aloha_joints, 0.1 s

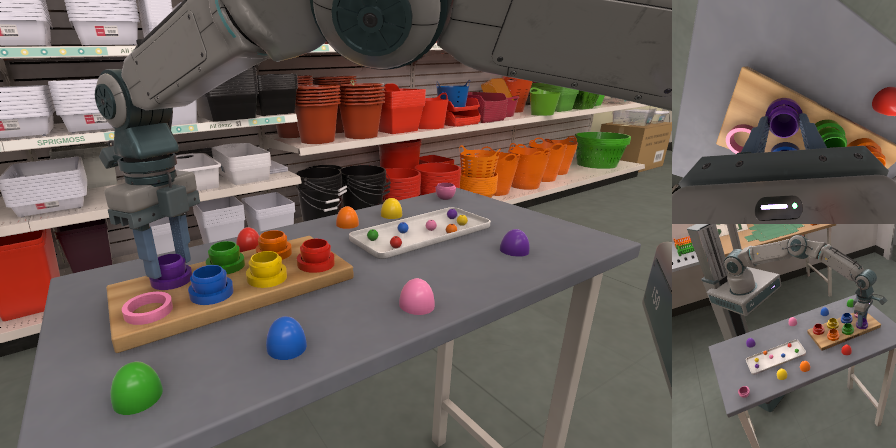R joints -19 71 -36 46 36 71 -8, 758 72 53, 0 0 -100, 0 -100 0, 43. Torso joints 537. Base. Camera 291 424 304, 44 -82 -36, -89 -46 -4
[-0.326, 1.240, -0.628, 0.806, 0.630, 1.236, -0.138, 0.40, 0.537, 0.000, 0.000, 0.000]

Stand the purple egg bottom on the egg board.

[-0.326, 1.241, -0.628, 0.806, 0.631, 1.235, -0.138, 0.54, 0.537, 0.000, 0.000, 0.000]
